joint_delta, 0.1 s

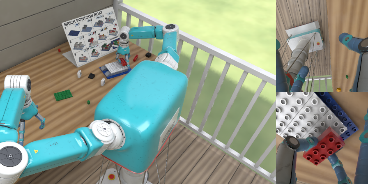R joints 44 86 -54 94 -91 75 -42, 425 -518 63, 1 -1 -100, -49 -87 1, 25, tips 0 -17 122, 86 0 117, 0 21 123, -83 0 119. L joints 114 95 -89 128 -62 91 83, 331 331 301, 1 0 -100, 87 49 0, 73, tips 0 43 123, 94 0 111, 0 -43 123, -93 0 111. Torso joints 392. Base. Camera -287 727 1134, 30 -66 -68, -86 -50 10

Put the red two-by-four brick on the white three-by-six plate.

R499492496493494501500485t500526483i501500500m500463472r500500500 L500500500500500500500499t500499500i503500497m500500499r497500497 B500500500
